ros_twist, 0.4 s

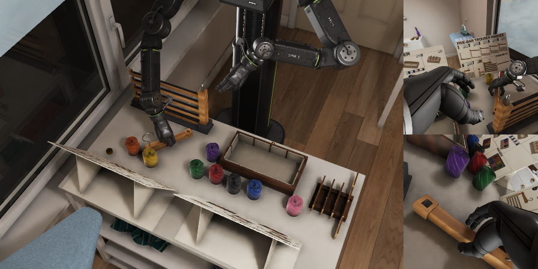R 558 -113 32, -11 -5 -99, 58 81 -10, 34, tips 13 16 104, 20 62 105, 6 62 106, -8 34 55, -18 32 50. L 416 69 310, 0 -57 -82, -100 0 1, 43, tips 12 -11 105, 20 -67 106, 5 -67 105, -8 -33 55, -18 -33 50. Base. Camera 1435 551 1463, -53 -30 -79, -46 89 -4

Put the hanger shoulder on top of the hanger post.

right_twist: {linear: {x: -0.001, y: 0.000, z: -0.019}, angular: {x: 0.00, y: 0.00, z: 0.00}}
right_gripper: {position: 0.034}
right_thumb: {thumb_x: 0.000, thumb_y: 0.000, thumb_z: 0.000}
right_index: {index_x: 0.000, index_y: 0.000, index_z: 0.000}
right_middle: {middle_x: 0.000, middle_y: 0.000, middle_z: 0.000}
right_ring: {ring_x: 0.000, ring_y: 0.000, ring_z: 0.000}
right_little: {little_x: 0.000, little_y: 0.000, little_z: 0.000}
left_twist: {linear: {x: 0.000, y: 0.000, z: 0.000}, angular: {x: 0.00, y: 0.00, z: 0.00}}
left_gripper: {position: 0.043}
left_thumb: {thumb_x: 0.000, thumb_y: 0.000, thumb_z: 0.000}
left_index: {index_x: 0.000, index_y: 0.000, index_z: 0.000}
left_middle: {middle_x: 0.000, middle_y: 0.000, middle_z: 0.000}
left_ring: {ring_x: 0.000, ring_y: 0.000, ring_z: 0.000}
left_little: {little_x: 0.000, little_y: 0.000, little_z: 0.000}
cmd_vel: {linear: {x: 0.000, y: 0.000}, angular: {z: 0.000}}
